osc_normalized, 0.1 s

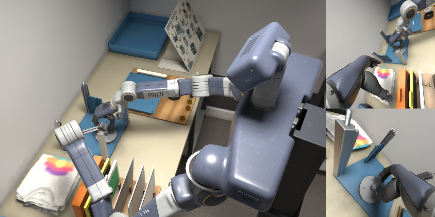R 672 -68 885, 4 0 -100, 88 47 3, 30, tips 15 25 124, 24 69 125, 7 69 125, -9 39 65, -22 39 58. L 571 189 1082, 0 0 -100, -77 63 0, 96, tips 15 12 123, 21 -106 124, 4 -106 125, -13 -107 122, -28 -104 102. Base. Camera -48 700 2055, 34 -61 -72, -88 -48 0

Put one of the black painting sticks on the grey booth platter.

[-0.087, -0.018, 0.020, 0.000, 0.000, 0.000, 0.38, 0.000, 0.000, 0.000, 0.000, 0.000, 0.000, 0.000, 0.000, 0.000, 0.000, 0.000, 0.000, 0.000, 0.000, 0.000, 0.000, 0.000, 0.000, 0.000, 0.000, 0.000, -1.00, 0.000, 0.000, 0.000, 0.000, 0.000, 0.000, 0.000, 0.000, 0.000, 0.000, 0.000, 0.000, 0.000, 0.000, 0.000, 0.000, 0.000, 0.000]
